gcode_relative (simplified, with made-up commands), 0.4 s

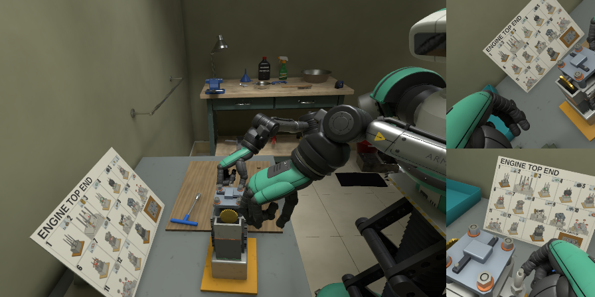R 584 13 201, -2 46 -89, 100 2 -1, 10, tips 15 30 124, 16 65 125, 6 44 71, -10 41 63, -21 39 56. L 508 247 314, -2 0 -100, -99 17 2, 24, tips 15 -28 124, 24 -66 125, 6 -67 125, -10 -40 66, -21 -39 59. Base. Camera 562 617 646, 6 -89 -44, -100 -5 -4

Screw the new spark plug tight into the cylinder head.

T1 G91 G1 X1.8 Y0.1 Z1.3 A0.0 B-0.6 C20.7 S9.8
T1 M100 (thumb) 0.0 -1.5 1.0
T1 M100 (index) -0.9 1.0 0.9
T1 M100 (middle) 0.1 -0.1 3.5
T1 M100 (ring) 0.1 -0.1 1.9
T1 M100 (little) -0.2 -0.1 2.0
T2 G91 G1 X0.0 Y0.0 Z0.0 A0.0 B0.0 C0.0 S23.8
